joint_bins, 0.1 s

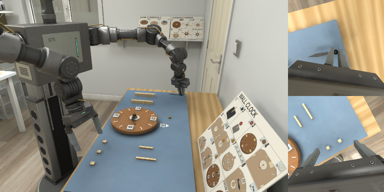R joints 108 32 -124 123 -59 -19 -8, 506 -229 120, 33 2 -95, 7 -100 0, 110. L joints 94 42 -122 71 -71 -6 24, 584 521 58, 4 34 -94, 99 -12 0, 14. Torso joints 753. Camera 1002 -639 566, -48 78 -40, 85 53 0

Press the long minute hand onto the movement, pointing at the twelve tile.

128 128 128 128 128 128 128 255 130 131 129 139 131 124 121 0 128
